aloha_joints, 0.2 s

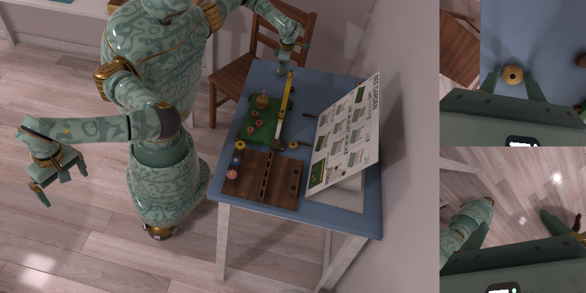R joints 115 10 70 113 27 126 9, 241 -565 227, 0 0 -100, 0 -100 0, 110. L joints 128 105 -126 120 110 -101 69, 328 494 7, -1 0 -100, 36 -93 0, 53. Torso joints 244. Base. Camera 877 -776 1038, -37 54 -76, 81 59 3
[2.229, 1.841, -2.204, 2.086, 1.916, -1.762, 1.211, 0.48, 2.000, 0.179, 1.222, 1.964, 0.468, 2.202, 0.151, 1.00, 0.244, 0.000, 0.000, 0.000]

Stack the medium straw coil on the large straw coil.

[2.202, 1.838, -2.181, 2.088, 1.916, -1.751, 1.208, 0.48, 2.002, 0.179, 1.221, 1.964, 0.467, 2.202, 0.150, 1.00, 0.243, 0.000, 0.000, 0.000]
